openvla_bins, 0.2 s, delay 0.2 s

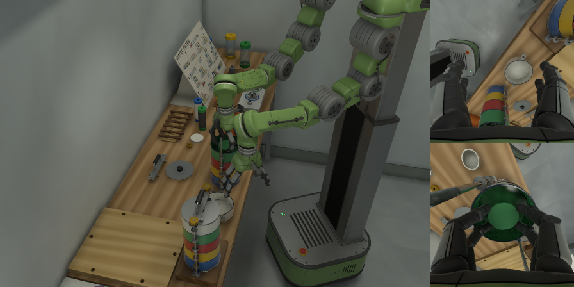R 38 0 1649, 2 77 64, 72 43 -55, 42, tips 19 -27 147, 18 31 146, -18 31 147, -18 -27 146. L 101 138 1463, 0 77 64, -94 23 -27, 126, tips 18 74 147, 18 -74 147, -18 -74 147, -18 74 147. Base. Camera 1224, -1 -77 -63

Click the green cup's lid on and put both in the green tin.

128 128 128 128 128 128 86 128 124 129 129 132 129 129 132 129 129 124 129 128 128 128 128 128 128 255 128 128 128 128 128 128 128 128 128 128 128 128 128 128 128
